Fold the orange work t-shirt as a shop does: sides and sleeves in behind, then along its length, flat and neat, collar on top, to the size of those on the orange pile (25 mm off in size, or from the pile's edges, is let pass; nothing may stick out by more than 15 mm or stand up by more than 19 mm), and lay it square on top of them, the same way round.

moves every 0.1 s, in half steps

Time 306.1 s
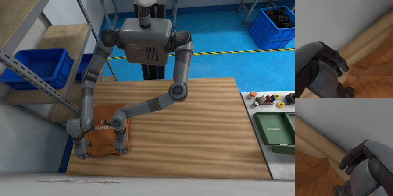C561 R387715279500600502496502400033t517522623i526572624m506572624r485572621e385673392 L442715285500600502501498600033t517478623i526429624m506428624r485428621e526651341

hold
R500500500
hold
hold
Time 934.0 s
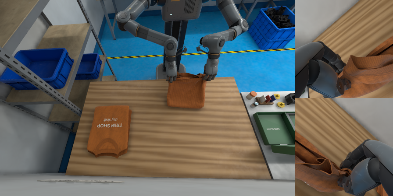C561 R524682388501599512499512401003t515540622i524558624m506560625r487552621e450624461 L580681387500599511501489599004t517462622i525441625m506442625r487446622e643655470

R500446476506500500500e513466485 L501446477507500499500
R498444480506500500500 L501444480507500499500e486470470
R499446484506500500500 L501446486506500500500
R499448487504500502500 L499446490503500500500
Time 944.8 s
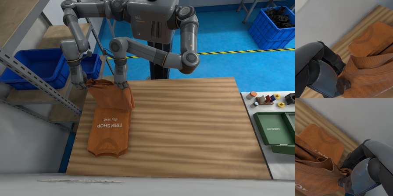C561 R393656365501599511494511401002t514540622i524557624m506560625r487551621e369605471 L448655362501599511506489599003t516462623i524442625m506442625r487447622e538628371

R475502526499494501500 L477502540499494501500e473468497
R478502526499492501500 L480502537499492501500e475468499
R482502522500492500500 L483502535500492500500e473468500
R484504521500494500500 L484504533500494500500e476464500
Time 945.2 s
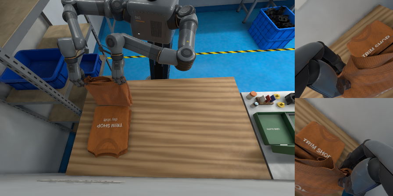C561 R389656370500599510498510401002t514540622i524557624m506560625r487551621e369603478 L444656369500599510502490599003t516462623i524442625m506442625r487447622e533621370

R484512521500494500500 L486512532500494500500e482468501
R486518518501494499500 L487518531e480472502
R492522512 L492522521501496499500e483482502
R497524506500498500500 L497524508e490490501
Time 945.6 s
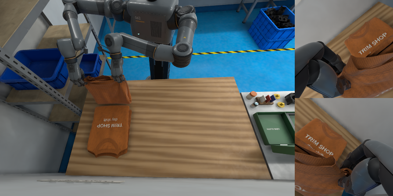C561 R386660374500599511502511401002t514540622i524557624m506559625r487551621e369603481 L441660375500599510498490599003t516462622i524442625m506442625r487447622e529615371

R500526500 L501526499e499494499
R500524497 L503524497e503490497
R500516497 L503514497
hold
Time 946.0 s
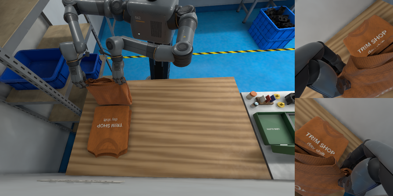C561 R386665373500599511502511401002t514540622i524557624m506559625r487551621e369604481 L441664375500599511498489599003t515462622i524442625m506442625r487447622e529614371

hold
hold
hold
hold
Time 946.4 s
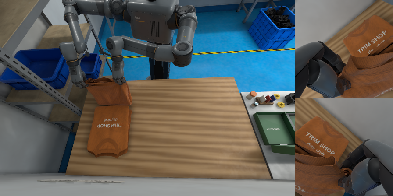C561 R386665373500599510502510401002t514540622i524557624m506559625r487551621e369604481 L441664375500599511498489599003t515462622i524442625m506442625r487447622e529614371

L500500500
hold
hold
hold
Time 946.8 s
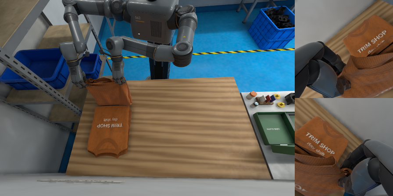C561 R385665373500599510502510401002t514540622i524557624m506559625r487551621e369604481 L441665375500599511498489599003t515462622i524442625m506442625r487447622e529614371

hold
hold
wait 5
R499500501
R493504504 L494504503499500501500
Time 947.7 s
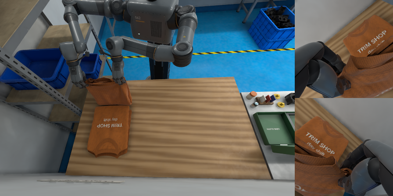C561 R385665373500599510502510401002t514540622i524557624m506559625r487551621e369604481 L441665375500599511498489599003t515462622i524442625m506442625r487447622e529614371

R487510507 L487510507
R487516504 L487516504
R492520497 L493520498
R498520489 L496518490
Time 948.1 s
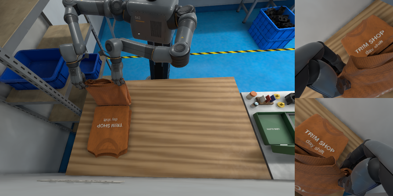C561 R383669373500599510502510401002t514540622i524557624m506559625r487551621e369605481 L439668375500599510498490599003t516462622i524442625m506442625r487447622e526615371

R499516482 L501516480
R501510472 L501512472
R501506466 L501506466
R502504463 L502504463
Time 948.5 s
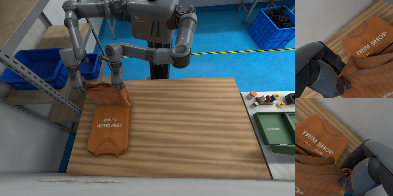C561 R383671368500599511502511401002t514540622i524557624m506559625r487551621e369608475 L439671369500599510498490599003t515462622i524442625m506442625r487447622e528617371

R502504460 L500506462
R500508462 L500508462
R500512465 L502510463
R501516466e506508465 L501516466
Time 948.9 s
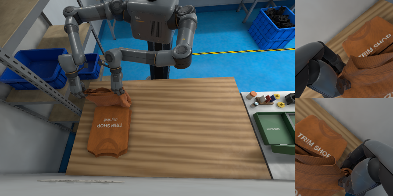C561 R383674359500599511502511401002t514540622i524557624m506559625r487551621e369613467 L439673360500599510498490599003t515462622i524442625m506442625r487447622e529617371

R501518466501500501500e507510461 L503520468501500501500
R503522468 L503522468503500500500
R503526468 L501524466e500500500
R501524469500500500500 L500526470e500502500
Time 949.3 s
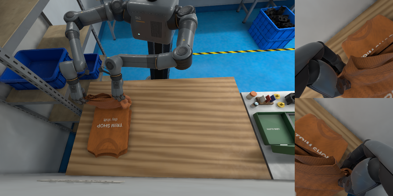C561 R383679351500599512502512401002t514540622i524557624m506559625r487551621e371616459 L439678353500599512498488599003t515462622i524442625m506442625r487447622e530619371

R500522470 L501522472501500501500
R501522472501500501500 L501522472
R503520473 L501522472
R503522473 L501524475
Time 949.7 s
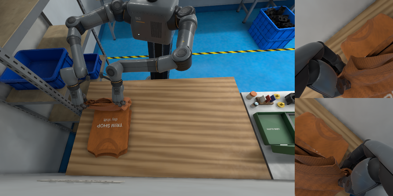C561 R384684345499599513502513401002t514540622i524557624m506559625r487551621e373620452 L439683346499599512498488599003t515462623i524442625m506442625r487447622e530621371

R501522475500500500500 L501522475
R501522477 L501522477501500499500
R500520479 L501520480
R499520482500498500500 L501518480
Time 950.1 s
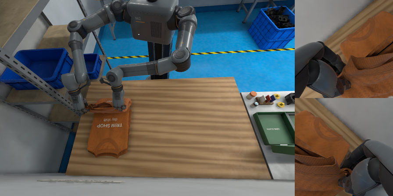C561 R384688340500599513502513401002t514540622i524557624m506559625r487551621e376623447 L439688342500599513498487599003t515462623i524442625m506442625r487447622e529623371

R501518483 L501518483501500501500
R502516485500500500500 L501516486
R502512487 L501512486
R502506493 L500506492
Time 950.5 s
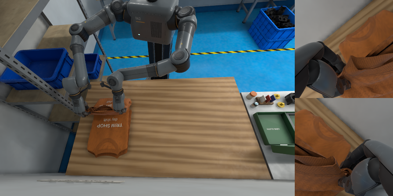C561 R384692337500599513502513401002t514540622i524557624m506559625r487551621e378626443 L440691338500599514498486599003t515462623i524442625m506442625r487447622e528625372

hold
hold
hold
L501500501
hold
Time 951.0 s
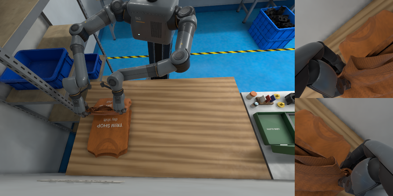C561 R384692337500599513502513401002t514540622i524557624m506559625r487551621e379626443 L440692338499599514498486599003t515462623i524442625m506442625r487447622e528625372

hold
R499500501
R498500504 L498500504 B501500500
R500498508 L500500508 B503500501
R501498510 L501500510 B505500502
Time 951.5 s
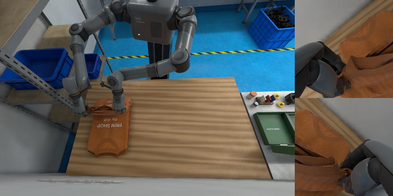C561 R384692337500599513502513401002t514540622i524557624m506559625r487551621e378626443 L439692339499599514498486599003t515462623i524442625m506442625r487447622e528626371

R501500513 L502500511 B506500503
R501500516503502500500e494490511 L502500514 B507500504
R502500520e492488515 L503498519500502500500 B509500505
R502498526 L503498521 B510500506
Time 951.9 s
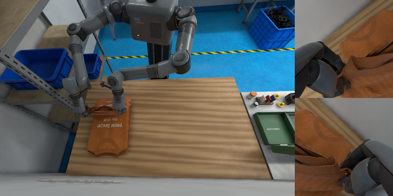C561 R384692336499599514502514401002t514540622i524557624m506559625r487551621e376624442 L440691338499599513497487599003t515462623i524442625m506442625r487447622e529625368

R502502528500500500500 L500502524 B511500506
R497500530500502500500 L497500527500502500500 B512500507
R497500535 L497498530 B513500507
R497498538500502500500 L499498531500502500500 B514500507
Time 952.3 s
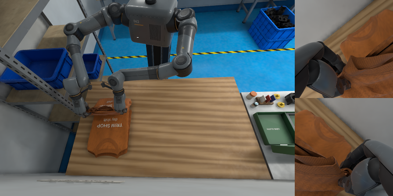C561 R385692336499599514503514401002t514540622i524557624m506559625r487551621e371623441 L441692338499599513497487599003t515462623i524442625m506442625r487447622e530626364

R495500539500504500500 L497500535500504500500e500496500 B515500507
R495500542 L497500538e497496500 B516500508
R495500542501502499500 L496500537501502499500e497496500 B516500509
R495500542501502499500 L496500537501504499500e499504501 B516500509
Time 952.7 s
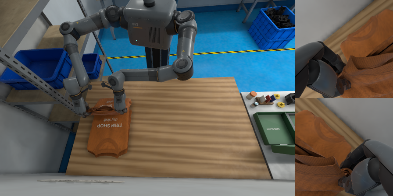C561 R385692336499599514503514401002t514540622i524557624m506559625r487551621e367621440 L441692338499599513496487599003t515462623i524442625m506442625r487447622e530625358

R495498542500504500500 L497498538e499504501 B516500508
R494498546 L497498538500502500500e496502501 B516500508
R494500546500502500500 L495500539500504500500e496502501 B516500508
R494500544501504499500 L494500538e496502501 B516500508
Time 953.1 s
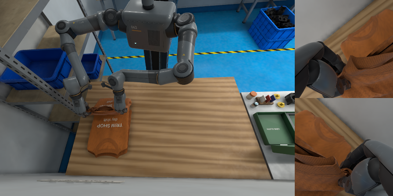C561 R385692336499599513504513401002t514540622i524557624m506559625r487551621e363617438 L441691338499599513497487599003t515462623i524442625m506442625r487447622e530626353

R494500544 L496500537500504500500e496504501 B516500508
R495500542500502500500 L496498537e496504501 B516500508
R495498539500504500500 L496500534501502501500e493502501 B515500508
R494498538 L496500534501504501500 B514500507
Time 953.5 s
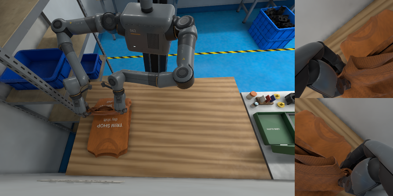C561 R385692336499599514503514401002t514540622i524557624m506559625r487551621e361613437 L441692338499599513497487599003t515462623i524442625m506442625r487447622e530627347

R493498536500502500500 L496498531 B513500506
R494500535500502500500 L496498531501502499500 B512500506
R494500532500502500500 L495498527501502499500 B511500506
R496500528500502500500 L496500522500502500500 B509500505
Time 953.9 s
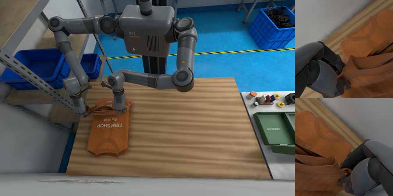C561 R384692336499599513503513401002t514540622i524557624m506559625r487551621e359609435 L440691338499599514497486599003t515462623i524442625m506442625r487447622e529627343

R496500525501502499500 L498500521500502500500 B508500504
R495498524501502499500 L496500520500504500500 B507500503
R495498518500502500500 L497498514 B506500503
R495500513 L497500511 B504500502
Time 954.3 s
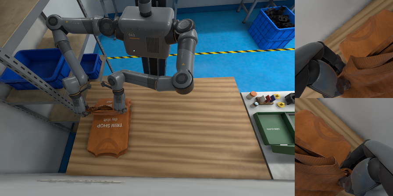C561 R384692337500599514503514401002t514540622i524557624m506559625r487551621e359607435 L440692338499599514498486599003t515462623i524442625m506442625r487447622e528628341

R498500510 L497500508 B503500501
R498498507
R497498506500502500500 L497498503500502500500
hold
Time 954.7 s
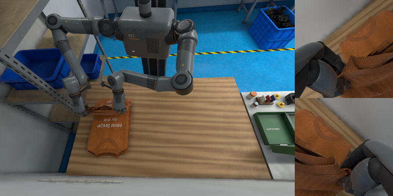C561 R383692337500599514502514401002t514540622i524557624m506559625r487551621e359606435 L439692339499599514498486599003t515462623i524442625m506442625r487447622e528628340

R499500501
hold
hold
hold
hold
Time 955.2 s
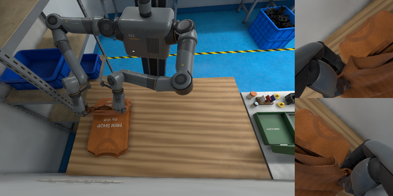C561 R383692338500599514502514401002t514540622i524557624m506559625r487551621e359606435 L439691339499599514498486599003t515462623i524442625m506442625r487447622e528628340

hold
hold
R500510489 L500510489
R502520476 L500520476
R501526466503498500500 L501526466501498499500
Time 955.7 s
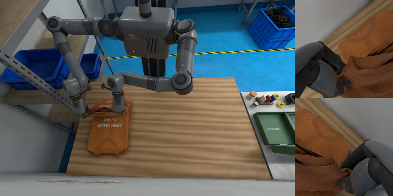C561 R383694336500599514502514401002t514540622i524557624m506559625r487551621e359608433 L439693336499599514499486599003t515462623i524442625m506442625r487447622e528629340

R500530459 L503530462
R502532455 L502534458503500500500
R502534455 L502534455
R503536453501500501500 L502536452501500501500
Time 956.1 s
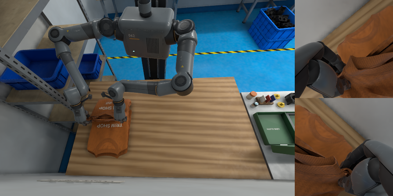C561 R384703325500599515502515401002t514540622i524557624m506559625r487551621e359617423 L439702326500599515498485599003t515462623i524442625m506442625r487447622e528632341

R502538452 L501538450e497508503
R501536450 L501536450
R502536452500500500500 L501534453501500501500
R502532455 L500534456
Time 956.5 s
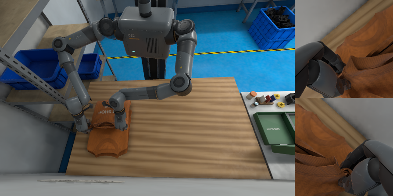C561 R384711314500599517502517401002t514540622i524557624m506559625r487551621e362626413 L440710315499599517498483599003t515462623i524442625m506442625r487447622e527634341

R502530460501500501500 L502530458
R501524466 L503526465500500500500
R501520472500500500500 L501520472
R499512484 L499510484
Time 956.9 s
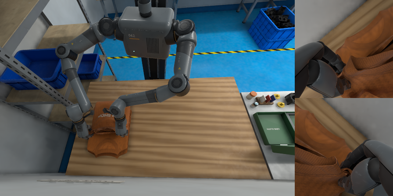C561 R384716307500598517502517402002t514540622i524557624m506559625r487551621e366631405 L440715308500599517498483598003t515462623i524442625m506442625r487447622e525637343

L502502496500498500500
L501500501
hold
hold
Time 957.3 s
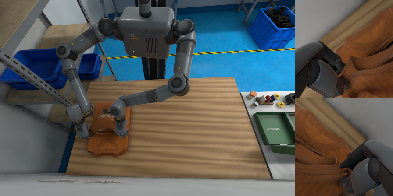C561 R384716307500599517502517401002t514540622i524557624m506559625r487551621e366632405 L440715308499599517497483598003t515462623i524442625m506442625r487447622e525637343

hold
hold
hold
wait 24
R500504494503498500500 L499502496
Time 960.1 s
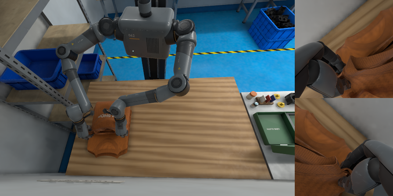C561 R384716307500599517502517401002t514540622i524557624m506559625r487551621e366632405 L440715308499599517497483598003t515462623i524442625m506442625r487447622e525637343

R500506489 L499506490503502500500
R499510484504500502500 L499510484506502500500
R498512483504500502500 L498512483506500500500
R499512482504500499500 L498514483
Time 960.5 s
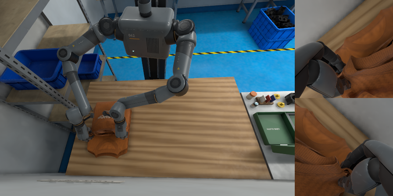C561 R384718304499598520502520402002t514540622i524557624m506559625r487551621e369633401 L440717305499598520498480598003t515462623i524442625m506442625r487447622e524638343

R498510483503500500500 L498512483503500500500
R498508483503500500500 L499510484503500500500
R499508487 L499508487
R499506493501500501500 L500506492
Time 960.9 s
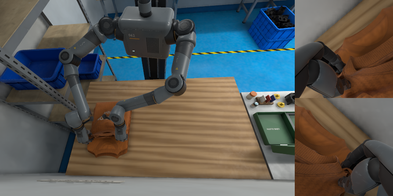C561 R384720301500597522502522403002t514540622i524557624m506560625r487551621e371635397 L439719303499598522498478597003t515462623i524442625m506442625r487447622e522639344

R499504496 Lr501508496
L500502497500500500500
hold
hold
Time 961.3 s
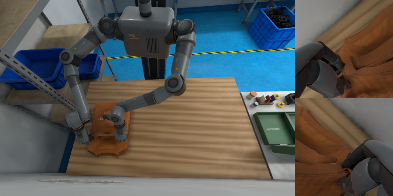C561 R384720301499597523502523403002t514540622i524557624m506560625r487551621e372635396 L439719302499597522498478597003t516462623i524442625m506442625r487449621e521639344

Lr500505498
hold
Rt508536480
R499504496497500500500t507532483i498480490m500487494r500501500 L500502494499500499500t506466483i498522490m500512494r500503498
R499506490493500498500t505518493i499488496m500491497r500503500 L501504486494498500500t504479493i499514495m500508497r500499499e493494498
R498506489490500498500t503497500i500502499m500501499r499509500e497498506 L501504486492498500500t502501500i500499499m500498499r499492500
R499504490486498499500t503493501i500504500m500501499r499509500 L500502492489500500500t501505501i500497500m500498500r499494500
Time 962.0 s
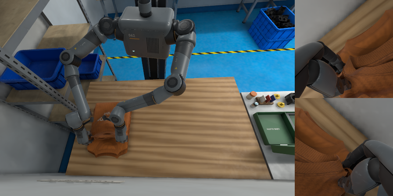C561 R383720299500598519502519402005t514539622i525558625m506560626r487555621e372635397 L439720300499598519497481598006t516463623i525440625m506441626r487446621e521638344

R499502493486498499500t503491502i500505500m500503499r499509500 L499500493486500499500t501506500i500497499m500497499r499491500
R502502496489500500500t502492501i500505500m500503499 L500500494489500500500t501506500i500496499m500496499r499492500
R502498496490500498500t501491501i501506500m500506500r499506500 L500500497490500501500t500506500i500496499m500494499
R502500496492500500500t501492500m500504500 L502500496490500501500t500507500i500496500r500496500
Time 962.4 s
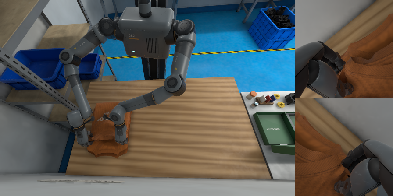C561 R384721297500599511503511401018t517529624i525564625m506564624r486563621e370636399 L439720298500599511497489599017t517470623i525436624m506437624r486436621e521639344

R500500494492500500500t501492500i500503500m500504500r500505500 L500500494492500500500t500508499i500496500m500495500r500496500
R500500494494500500500t500493500i500502500m500503500 L500500494494500500500t500507500i500496501r500496500
R500498494494500500500t500491499i500505500m500505500r500506500 L500498494496500498500t500508499i501494500m500495500r499494500
R500500494494500500500t500494499i500504500r500504500 L500498494496500498500t500502500i500496500
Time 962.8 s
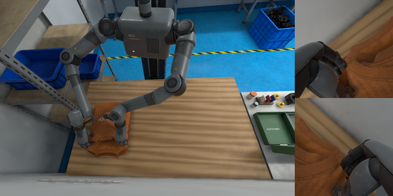C561 R384720296500600505503505400034t518519624i526569625m506570624r485570621e370637400 L440720297500600505497495600032t517480623i526430625m506430624r485431621e521639344

R500500494494500500500t500492499i501506500m500506500r499506500 L500498494496500501500t500503501i501494500m500494501r499493500
R500498494t500496500i500503500m500504500r500503500 L500500494496500501500t500499501i500497500m500496500r500497500
R500498494496500501500t499492500i501507500m500507500r499507500 L500500494494500500500t500505500i501494500m500493500r499494500
R500498494494500500500t499496500i500503500m500503500r500503500 L500500494t500501500i500497500m500497500r500497500
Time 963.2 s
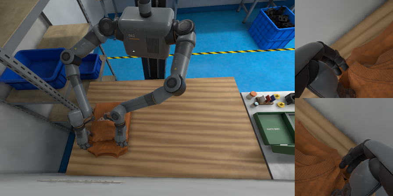C561 R383720294500600501503501400047t517512623i526575625m506576624r485576621e370638400 L440719295500600502497498600041t517482624i526425625m506424624r485424621e521639344

R500500494t499497500i501507500m500506500r499507500 L500500494497500500500t500505500i500495500m500496500r500495500
R499500493t500497501i501506500m500506500r499506500 L500500494t500507500i501493500m500494500r499493500
Rt500498501 L499500496t500508500m500494500
R501500499 Lt500505500
